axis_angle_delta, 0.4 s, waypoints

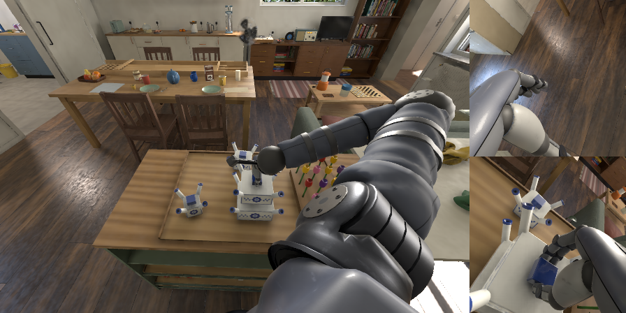R 349 -425 194, 0 1 -100, 67 -75 0, 30, tips 16 24 124, 24 68 126, 6 68 125, -11 43 56, -22 42 51. L 534 295 454, 0 0 -100, -100 0 0, 96, tips 15 12 123, 21 -106 124, 4 -106 125, -13 -107 122, -28 -104 102. Base. Head -46 43. Camera 108 -60 707, 51 -52 -68, -72 -70 0

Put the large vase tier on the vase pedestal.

right position: 0.3 -0.2 -0.4; rotation: -0.01 -0.57 0.82 1.2; gripper: 1.5; thumb: 0.4 3.8 -1.5; index: -0.3 -2.0 -0.6; middle: -0.1 -1.8 -0.9; ring: 0.0 0.0 0.0; little: 0.0 0.0 0.0
left position: 0.0 0.1 0.0
base: 0.0 0.0 0.0
head: 0.1 0.0
